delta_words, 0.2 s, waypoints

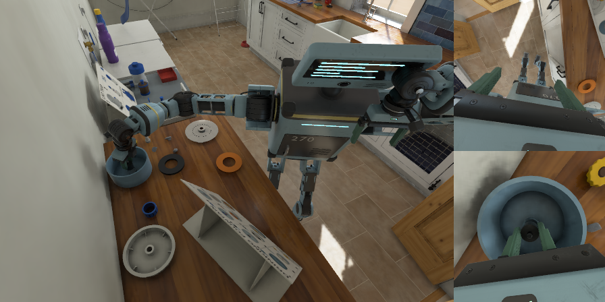R -451 803 669, -20 98 4, 24 1 97, 34. L 459 523 525, 0 100 0, -100 0 9, 110. Base. Camera 868, -1 73 68, 100 1 0

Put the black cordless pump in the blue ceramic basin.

R down 1 tipaway 0 close 34 L right 0 B500500500
